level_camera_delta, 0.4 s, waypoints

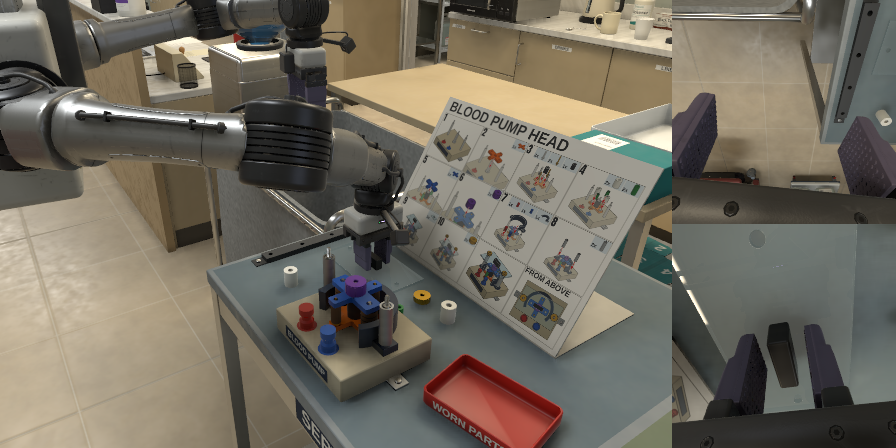R 61 541 862, 0 100 0, -84 0 -54, 32. L -62 313 1098, 0 100 0, 38 0 -92, 94. Base. Camera 563, 0 48 88, 100 1 0

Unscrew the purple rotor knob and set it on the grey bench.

R499460493500511500507 B500500500
